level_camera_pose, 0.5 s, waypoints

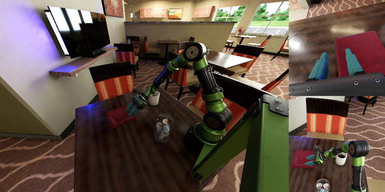R -103 474 445, -71 57 -41, -50 0 87, 42. Camera 1385, 0 61 80, 100 0 0
R474618361429557459450500587042

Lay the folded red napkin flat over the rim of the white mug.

R466631356429557459450500587042
